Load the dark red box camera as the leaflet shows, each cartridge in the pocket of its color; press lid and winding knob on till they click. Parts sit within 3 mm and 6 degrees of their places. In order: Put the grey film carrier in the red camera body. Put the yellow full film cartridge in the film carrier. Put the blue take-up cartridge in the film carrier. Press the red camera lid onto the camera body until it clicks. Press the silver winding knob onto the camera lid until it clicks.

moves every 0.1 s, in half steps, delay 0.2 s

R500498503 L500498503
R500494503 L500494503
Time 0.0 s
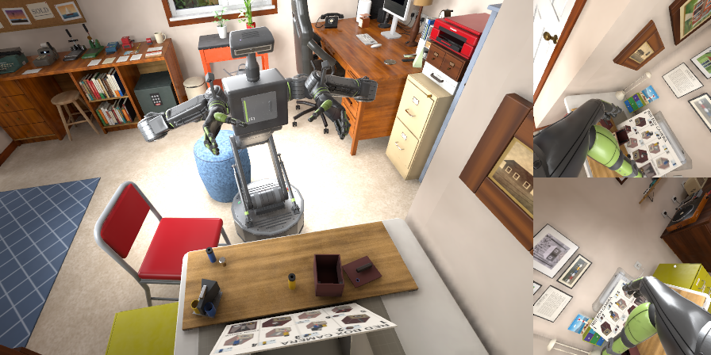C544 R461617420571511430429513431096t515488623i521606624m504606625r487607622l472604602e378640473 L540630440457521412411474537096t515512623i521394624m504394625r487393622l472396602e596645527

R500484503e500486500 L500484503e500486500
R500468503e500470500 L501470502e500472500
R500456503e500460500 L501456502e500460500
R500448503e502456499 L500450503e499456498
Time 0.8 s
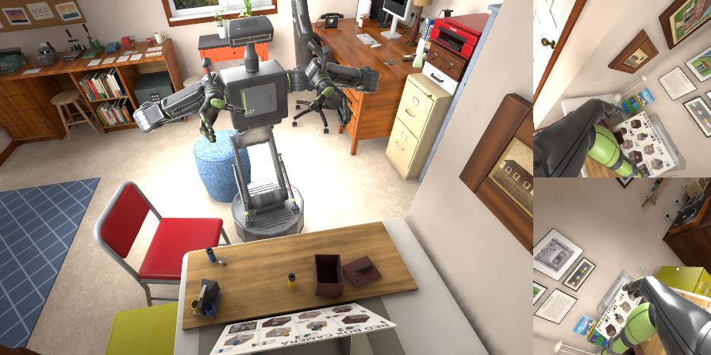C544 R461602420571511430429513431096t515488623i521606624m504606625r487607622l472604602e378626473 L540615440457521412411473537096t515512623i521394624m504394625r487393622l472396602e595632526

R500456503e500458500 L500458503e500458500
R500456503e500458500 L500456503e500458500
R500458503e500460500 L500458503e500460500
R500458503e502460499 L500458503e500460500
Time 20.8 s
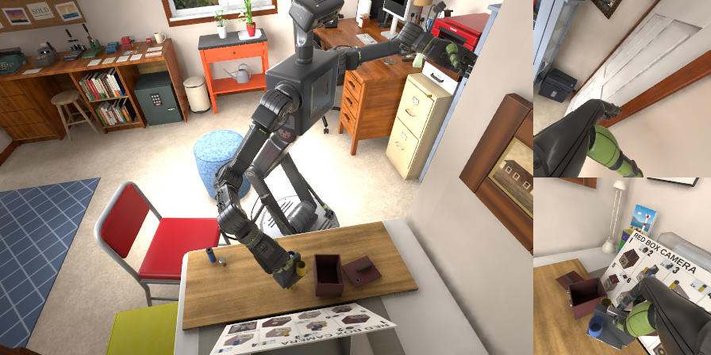C544 R502683350530593522570494429001t516535625i516556626m507545563r490542556l478542550e451669422 L649596455516521404406474478096t515512623i521394624m504394625r487393622l472396602e644612559

R566486509499444498500
R571488510499446498500
R580488511499446498500
R580492511499452498500
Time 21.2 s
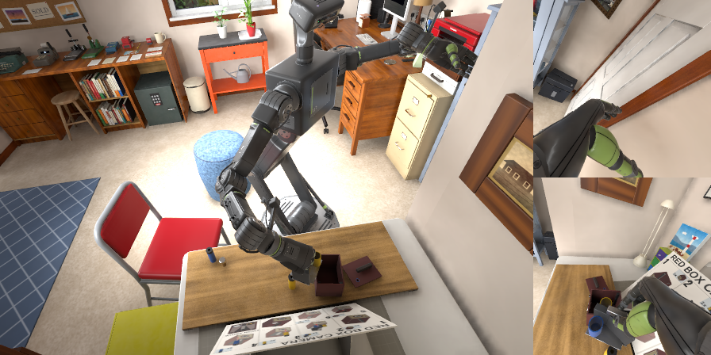C544 R517681351519593532593493465001t516535625i516556626m507545563r490542556l478542550e458660408 L649596455516521404406474478096t515512623i521394624m504394625r487393622l472396602e644612559

R570500508499462498500
R550508508499476498500
R522510506
R504510505
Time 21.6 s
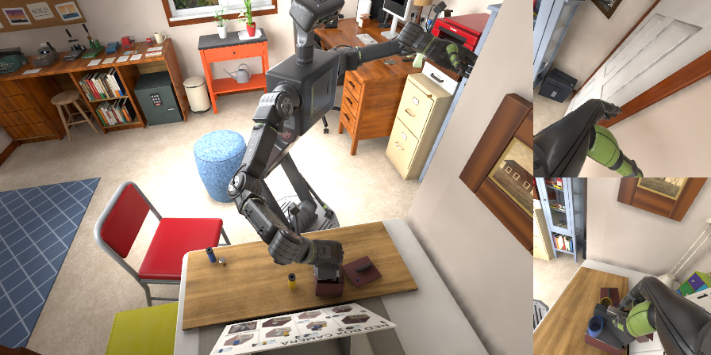C544 R532681353509593535600493494001t516535625i516556626m507545563r490542556l478542550e471656399 L649596455516521404406473478096t515512623i521394624m504394625r487393622l472396602e644612559

hold
R500500503
hold
hold
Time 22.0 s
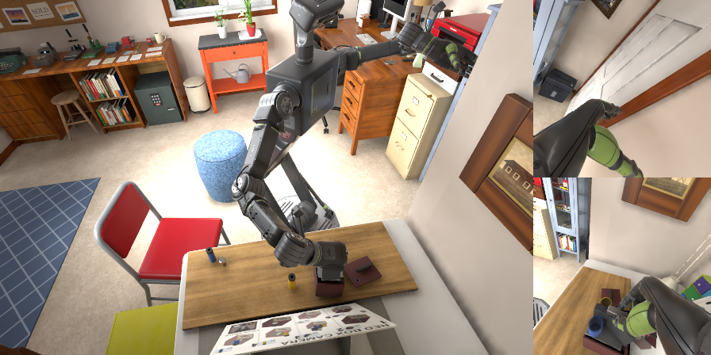C544 R532683353509593535600492494001t516535625i516556626m507545563r490542556l478542550e471657400 L649596456516521404406474478096t515512623i521394624m504394625r487393622l472396602e644612559

hold
hold
hold
R500498503494500499500
R501500502489502498500
